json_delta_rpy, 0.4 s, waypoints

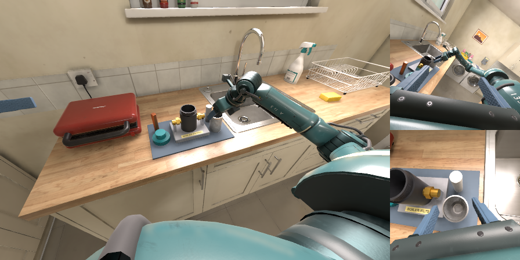R 540 -308 100, 53 15 -83, 27 -96 0, 74. L 399 183 336, 11 -99 -7, -92 -13 36, 110. Camera 107 -31 461, 69 -27 -67, -37 -93 0

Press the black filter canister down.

{"right": {"position": {"x": 0.1, "y": 0.1, "z": -0.1}, "grip": 0.40}}
